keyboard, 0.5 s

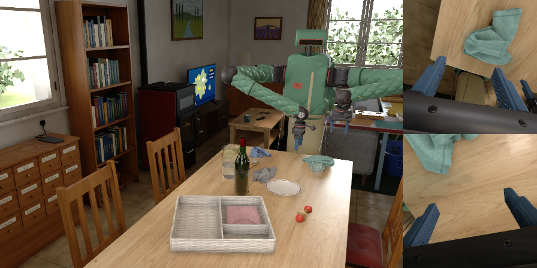R 609 698 1992, 0 100 -1, -48 -1 -87, 94. L 795 560 1862, 5 98 18, -96 0 28, 66. Base. Camera 811, 0 30 95, 100 0 0

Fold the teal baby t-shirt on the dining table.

R> d8 f1 w7 q2 L> d1 s2
